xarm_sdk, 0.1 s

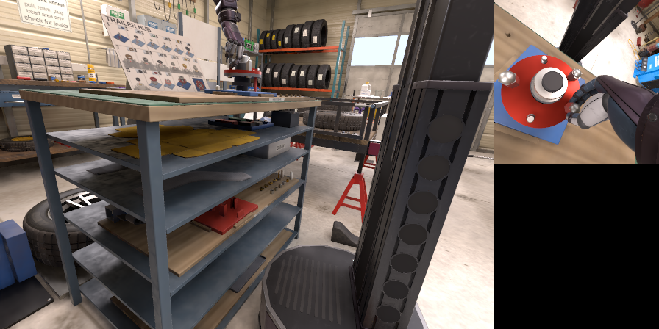R 466 -115 985, 34 -16 -93, -84 38 -38, 16, tips 12 25 104, 20 53 105, 5 54 105, -8 33 51, -18 33 47. Base. Camera 131 707 891, 28 -91 -30, -95 -31 5
arm.set_servo_cartesian([465.5, -114.7, 984.8, -157.8, -0.4, -114.4])
arm.set_gripper_position(166)
arm.move_thumb(12.5, 25.2, 103.9)
arm.move_index(19.6, 53.3, 105.2)
arm.move_middle(5.3, 53.7, 105.1)
arm.move_ring(-8.4, 33.4, 51.1)
arm.move_little(-17.6, 33.0, 46.5)
base.move(0.0, 0.0, 0.0)

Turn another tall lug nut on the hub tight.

arm.set_servo_cartesian([466.1, -114.5, 984.4, -157.7, 0.0, -147.9])
arm.set_gripper_position(11)
arm.move_thumb(14.5, 37.2, 99.9)
arm.move_index(18.6, 48.3, 103.2)
arm.move_middle(5.3, 45.7, 102.1)
arm.move_ring(-8.5, 33.5, 49.7)
arm.move_little(-17.6, 32.9, 45.7)
base.move(0.0, -0.1, 0.0)
